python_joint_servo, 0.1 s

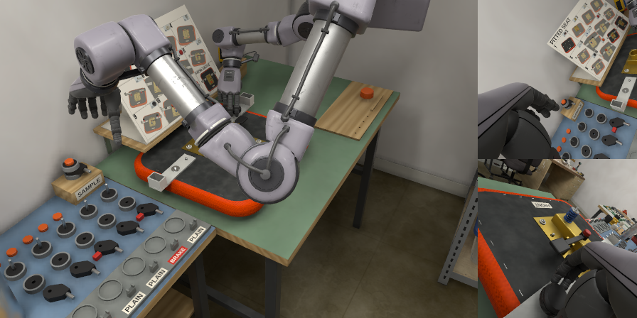R joints 19 14 56 48 -90 -113, 421 -301 77, 1 0 -100, -19 98 0, 46, tips 15 16 124, 23 77 125, 5 78 126, -11 40 66, -27 38 59. L joints 10 36 124 52 -89 -18, 475 325 405, 6 7 -100, -74 67 0, 96, tips 15 12 123, 26 -105 124, 5 -106 125, -16 -106 122, -40 -102 103. Torso joints 658. Base. Camera -11 948 893, 25 -74 -62, -95 -30 -3
right.servo_j([0.338, 0.239, 0.984, 0.838, -1.571, -1.977])
right.gripper.move(0.046)
right.move_thumb(0.015, 0.016, 0.124)
right.move_index(0.023, 0.077, 0.125)
right.move_middle(0.005, 0.078, 0.126)
right.move_ring(-0.011, 0.040, 0.066)
right.move_little(-0.027, 0.038, 0.059)
left.servo_j([0.173, 0.620, 2.162, 0.910, -1.562, -0.310])
left.gripper.move(0.096)
left.move_thumb(0.015, 0.012, 0.123)
left.move_index(0.026, -0.105, 0.124)
left.move_middle(0.005, -0.106, 0.125)
left.move_ring(-0.016, -0.106, 0.122)
left.move_little(-0.040, -0.102, 0.103)
torso.move(0.658)
base.move(0.000, 0.000, 0.000)

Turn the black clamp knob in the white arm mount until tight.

right.servo_j([0.420, 0.206, 0.861, 0.743, -1.646, -2.154])
right.move_index(0.024, 0.078, 0.125)
right.move_little(-0.027, 0.037, 0.058)
left.servo_j([0.172, 0.622, 2.162, 0.913, -1.560, -0.309])
